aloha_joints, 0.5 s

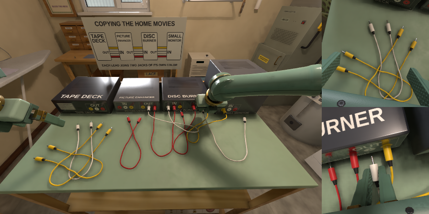R joints 118 36 -123 99 91 -63 87, 609 -201 56, 45 -1 -89, 1 -100 1, 12. L joints 136 88 -110 134 -127 98 -164, 426 366 171, 43 -1 -90, -1 -100 1, 110. Torso joints 271. Base. Head 0 41. Camera 178 0 454, 75 0 -66, 0 -100 0
[2.370, 1.541, -1.927, 2.339, -2.215, 1.715, -2.865, 1.00, 2.054, 0.626, -2.148, 1.722, 1.585, -1.107, 1.515, 0.11, 0.271, 0.000, 0.000, 0.000, 0.000, 0.722]

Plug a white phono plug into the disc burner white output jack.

[2.370, 1.541, -1.927, 2.338, -2.215, 1.714, -2.865, 1.00, 2.028, 0.613, -2.148, 1.710, 1.556, -1.091, 1.527, 0.00, 0.271, 0.000, 0.000, 0.000, -0.001, 0.722]
